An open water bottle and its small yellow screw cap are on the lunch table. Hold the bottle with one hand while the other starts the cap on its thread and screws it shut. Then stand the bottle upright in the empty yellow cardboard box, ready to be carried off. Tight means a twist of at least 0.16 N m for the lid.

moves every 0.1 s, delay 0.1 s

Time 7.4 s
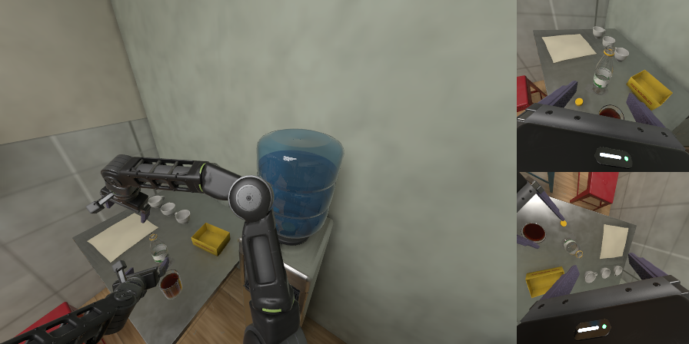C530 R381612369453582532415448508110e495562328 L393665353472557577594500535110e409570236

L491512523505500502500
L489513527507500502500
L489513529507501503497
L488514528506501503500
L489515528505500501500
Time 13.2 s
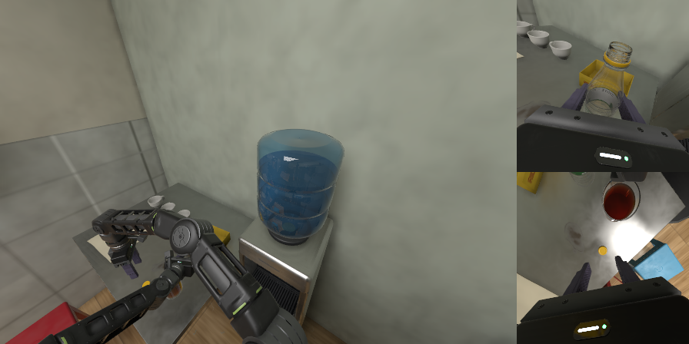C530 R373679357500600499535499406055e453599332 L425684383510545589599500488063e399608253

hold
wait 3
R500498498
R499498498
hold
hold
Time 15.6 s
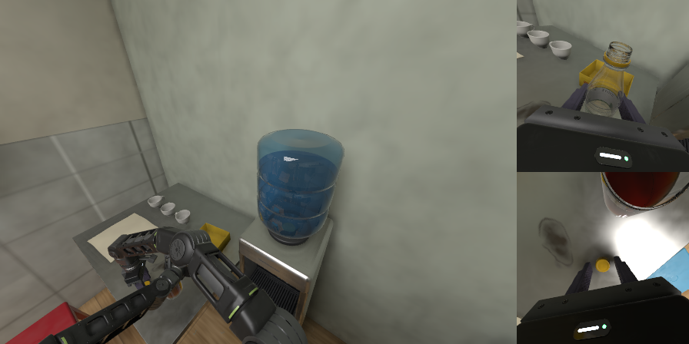C530 R373710356500600501535501406050e450612333 L425684383510545589599500488063e398608253

R501499499500500500492
hold
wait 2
R500499498500500500492
R500499498500500500492
R500499499500500500492
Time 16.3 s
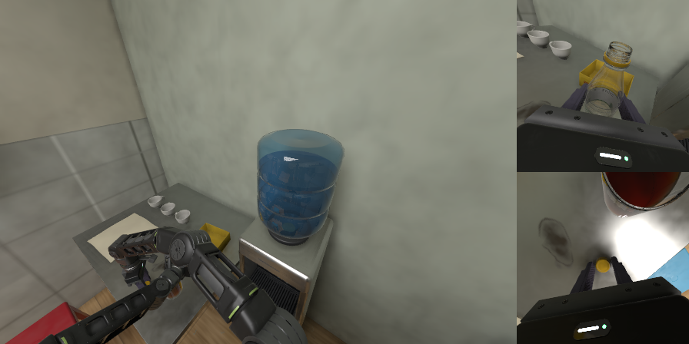C530 R373710356500600500535500406034e450612333 L425684383510545589599500488063e398608253

R501499499500500500492
hold
hold
R500499499500500500492
hold
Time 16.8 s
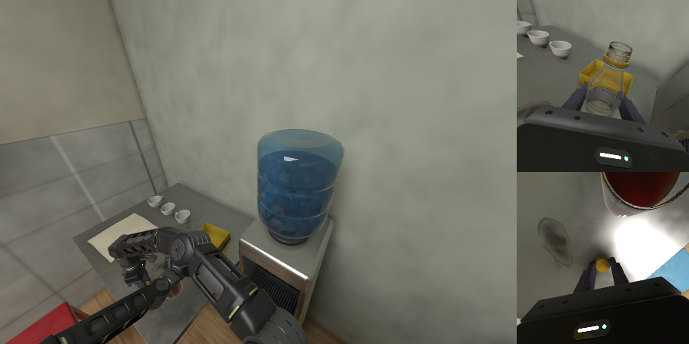C530 R373710356500600500535500406031e450612333 L425684383510545589599500488063e398608253

hold
hold
R501487499
R501474499
R501462499
R501455499
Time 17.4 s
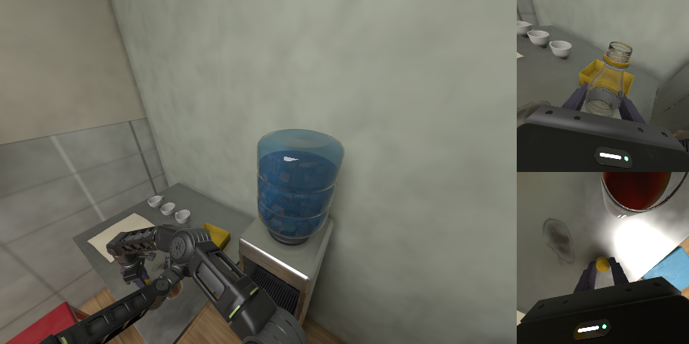C530 R373703356500600500535500406031e451606333 L425684383510545589599500488063e398608253

R501449499
R501447499
R500447499501500501500
R500447499502498503500
R500447499503493504500
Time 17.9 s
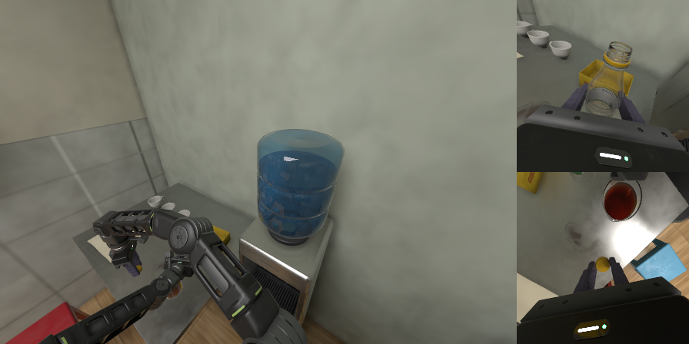C530 R373675357498600501535502406031e456592331 L425684383511545589599500488063e398608253

R502448500503485503500e509476492
R510451503504474502500e515474494
R520455507504465502500e525474501
R534470512503462499500e529476504
R544484516502461495500e529481506
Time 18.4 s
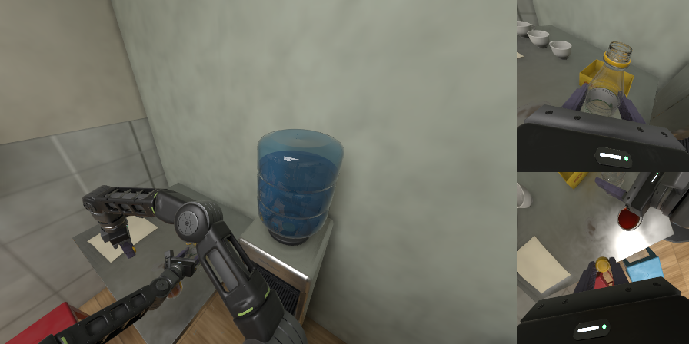C530 R379648359491599505572510432031e468576330 L425684383511545589599500488063e398607253

R548493517500460494500
R550498517499460494500
R550499517499460495500
R549499517499461496500
R545499516499464497500
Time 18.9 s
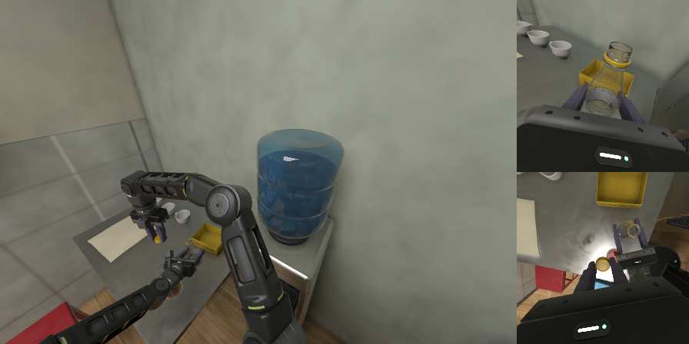C530 R406646369497600501600503501031e486570334 L425684383511545588599500488063e398608253

R540500514499470498500
R532506511500480499500
R524511508500489500500
R514513504500495500500
R506512501
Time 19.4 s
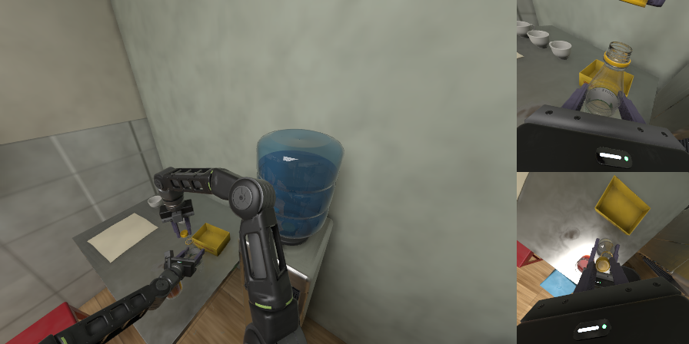C530 R424650376499600499591501540031e496567334 L425684383511545588599500488063e398608253

R502507500
R501502499
hold
hold
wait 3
R501501498498500504490
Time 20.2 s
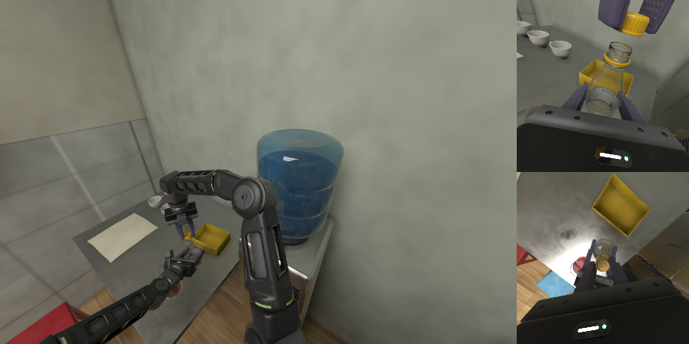C530 R424653376499600499591501541031e497567334 L425684383510545589599500488063e398608253

R501503497497500508500
R502505497496500509500
R501505498497500507500
R500504499498500504500
R500503499
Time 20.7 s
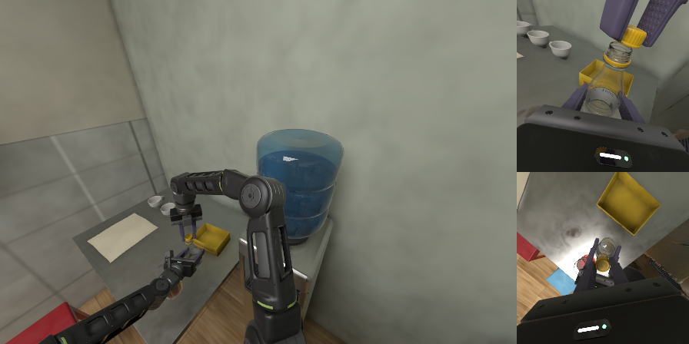C530 R425655376488599495590513541031e501566334 L425684383510545588599500488063e398608253

R500502498
hold
R500500498
R499500498
R498499498502500498500
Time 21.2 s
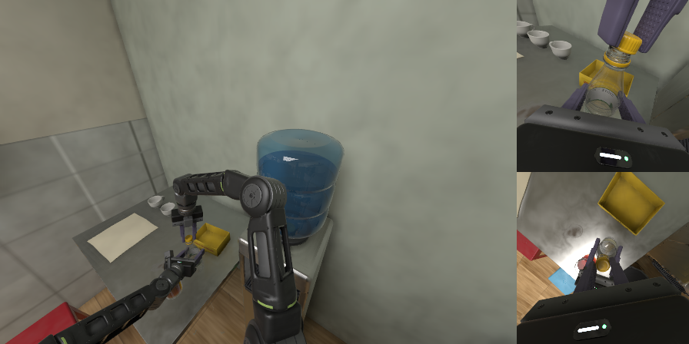C530 R425657376487599494590515540031e502567334 L425684383510545589599500488063e398608253

R499499499503500495500
R500500498503500493500
R500501498504500492500
R500501499503500494500
R501502499501500497500
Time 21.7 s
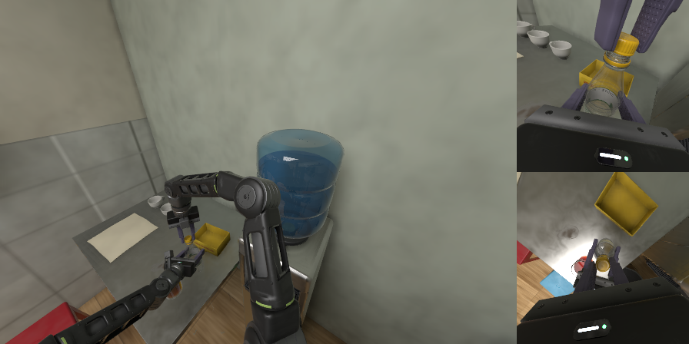C530 R424657375498600499591502541031e496568335 L425684382510545589599500488063e398608253

R502502499
R501501499
R500500498 L500498499
hold
hold
R500500498500513500504
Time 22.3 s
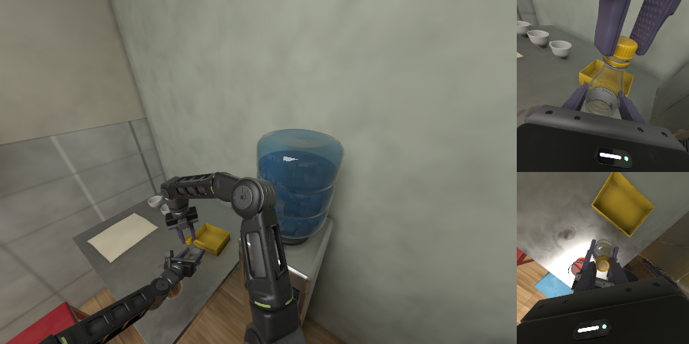C530 R424658376499600500591501541031e496568335 L425684383510545588599500488063e398608253

R500500498500528500500
R500501498500539500500
R500501499500545500500
R500501499500548500500
R500501499500550500500
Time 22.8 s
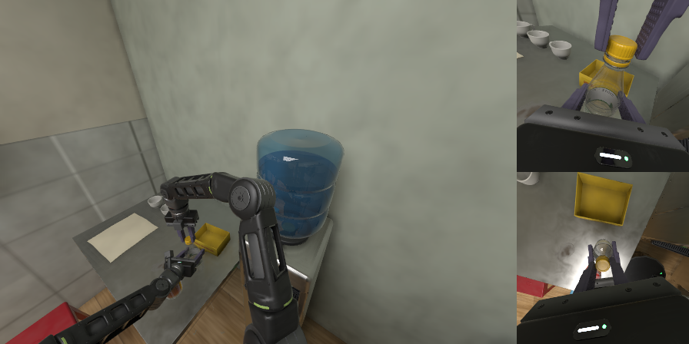C530 R424658376499600500598501479031e494567333 L425684383511545588599500488063e398608253

R500500498500551500500
R501500498500551500500
R501500498500551500500
R501500499499551500500
R500501499499551500500
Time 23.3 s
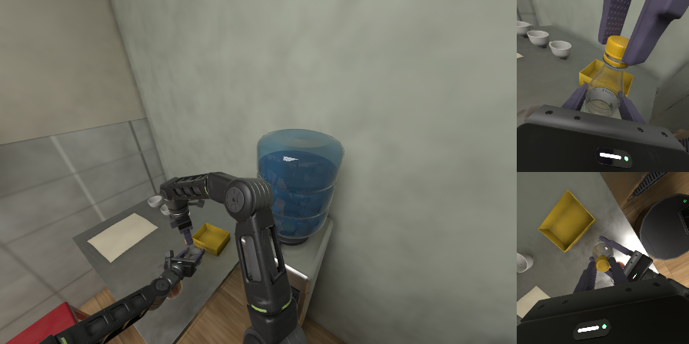C530 R424658376500600501546501411031e493565331 L425684383511545589599500488063e398608253

R500500499500551500500
R501500498500550500500
R501500498499550500500
R501500498499551500500
R501500498499551500500
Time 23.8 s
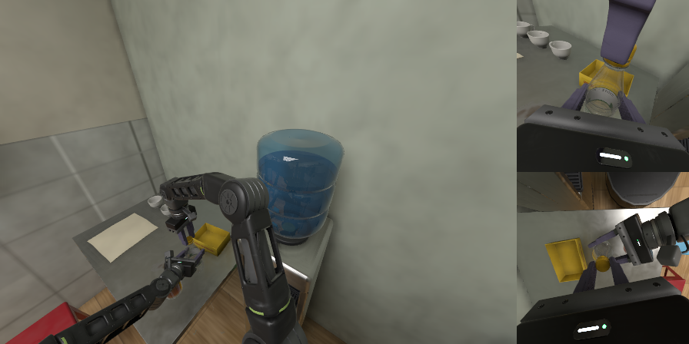C530 R424659376500600501445501417031e490564328 L425684382510546588599500488063e398608253

R501500498499550500500
R501500498499551500500
R500500498500551500500e497501499
R500500498500550500500
R501501498500550500500
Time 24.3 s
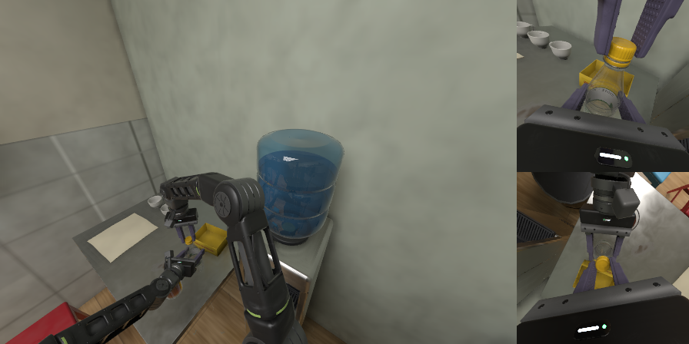C530 R424659376501600500401501489031e488563327 L425684383510545589599500488063e398608253

R501500497500551500500
R501500497500551500500
R500500498500550500500
R500500498499547500500
R500500498500544500500
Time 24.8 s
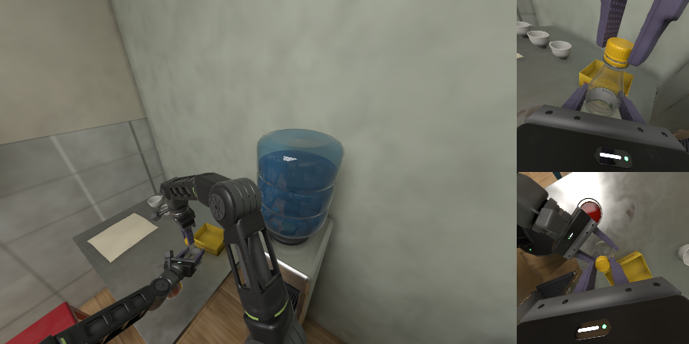C530 R424659376501600500434501575031e486562325 L425684383511545589599500488063e398608253

R500500497500538500500 L500498499500499500500
R500500498500533500500
R501501499500526500500
R500501498500520500500
R501500498500512500500
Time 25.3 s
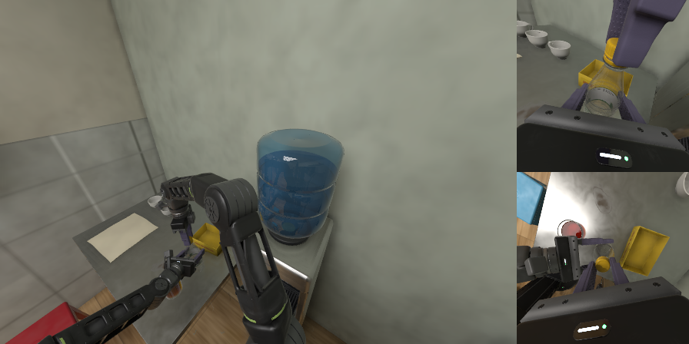C530 R424659376500600500497500600031e484562322 L425684383512546588599500487063e398608253

R502500498500505500500
hold
hold
R501500499499501499511 L499499499500498500490
hold
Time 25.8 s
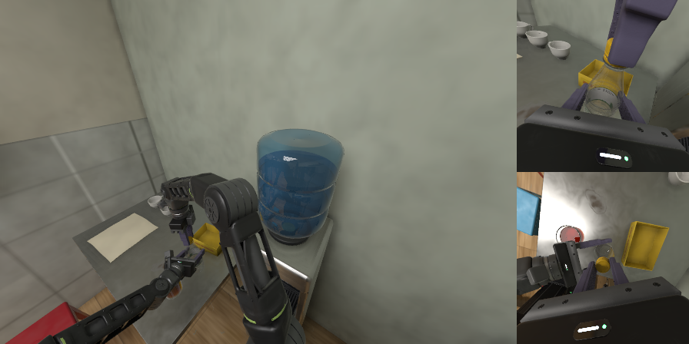C530 R424659376499600500504500600031e484561322 L425684382511545588599500487063e398608253

R501500499500501500500
hold
R500496498500500500519
R499484499
R498471499501500501500
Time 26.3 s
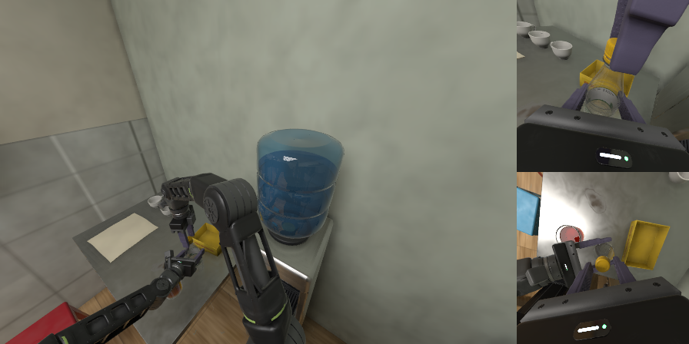C530 R424658376500600499505501600055e484561322 L425684383510545589599500489063e399607253

R493460502505500505500
R485454505509500510500
R475455508512500512500
R468459511513500513500 L500497499
R464461512512500513500 L500491500
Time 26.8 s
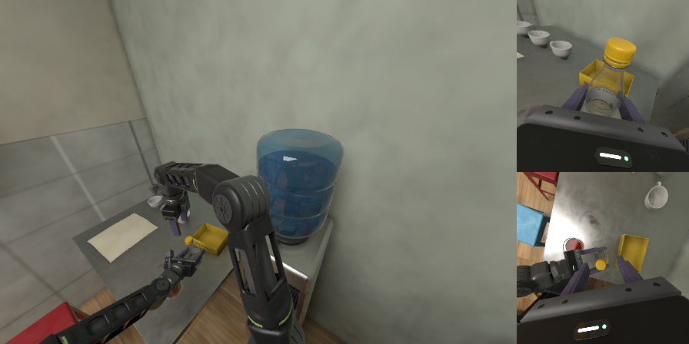C530 R416636379485598514506487599061e491556316 L425684383510545589599500489063e398607253

R465462511512500513500 L501483501
R468465509511500512500 L502473503
R473470509509500510500 L503464506
R478475507508500508500 L505460512500498500500
R483480505506500506500 L509459519
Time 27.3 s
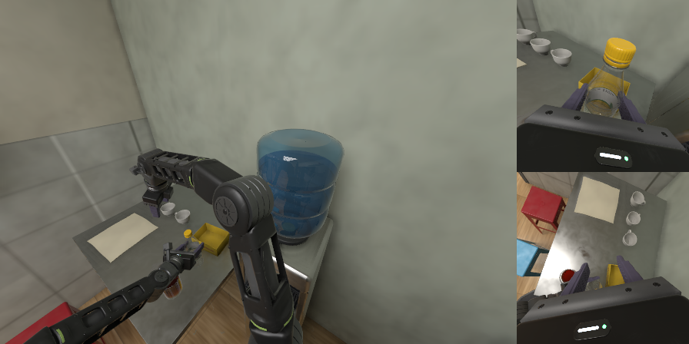C530 R398618386465588532510470595061e491555314 L426671385510545589599500489063e404596254

R490488502503500504500 L514467529500497500500
L516479537500497500500
L518490539500497500500
L517497537
L515501533500498501500
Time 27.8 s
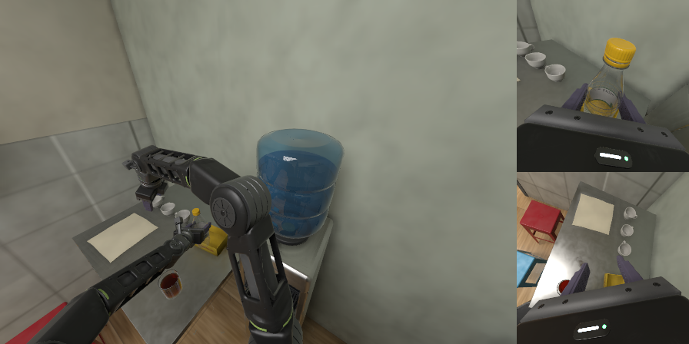C530 R395614387462585535512467594061e490555314 L434659404506546589600499493063e427594267

L512503527500498501500
L510503521
L508504516501499500500
L505502508
hold
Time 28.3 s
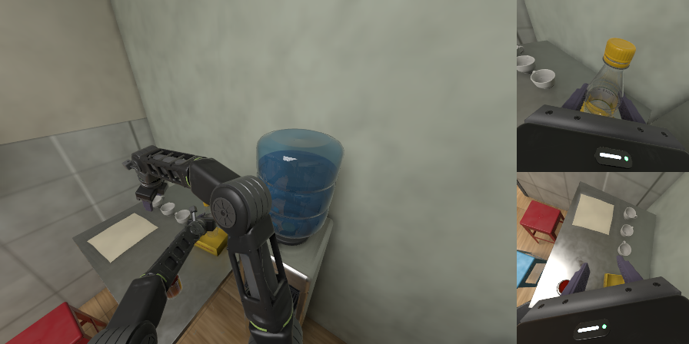C530 R394614387461585535512467594061e490555314 L439660416505546589600499495063e442606274

R500498498
hold
hold
hold
L500508498
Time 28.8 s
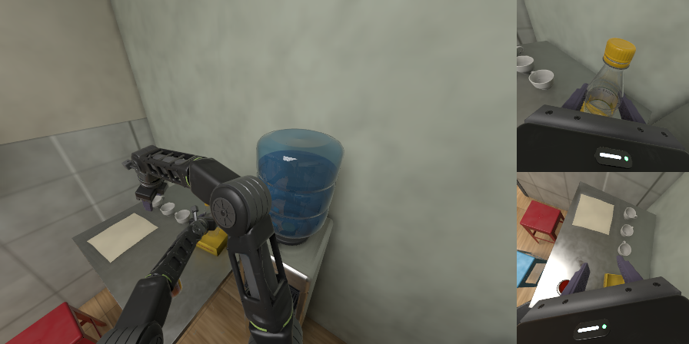C530 R394614387461585535512467594061e490555314 L440661417504546589600499496063e443607275

L500517498
L500524499
L500527499
L500526498
L500524498
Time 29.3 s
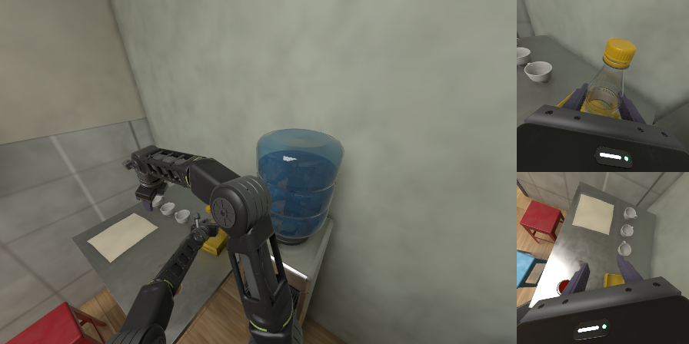C530 R394614387461585535512467594061e490555314 L440674417504546589600499496063e441616276

L501520498
L500518498
L500513498
L501509498
hold
